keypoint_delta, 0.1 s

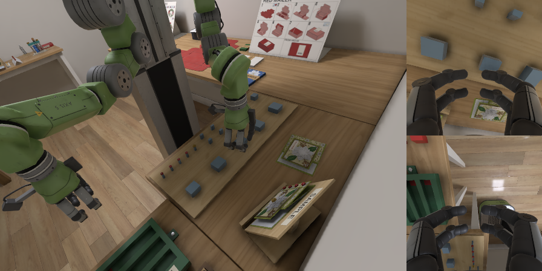R -367 401 242, 2 100 3, -71 0 70, 22, tips 18 -19 131, 18 19 130, -18 19 131, -18 -19 130. L 43 457 440, 6 100 -3, 48 0 88, 22, tips 18 19 131, 18 -19 131, -18 -18 130, -18 18 130. Base. Camera 1312, -12 67 73, 98 18 0

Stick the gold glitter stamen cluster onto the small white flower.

R500500500497500503503500497t500499500i500500500m500500499r500500500 L446499509502499503489499500t500500500i500500501m500500500r500500500 B500500500
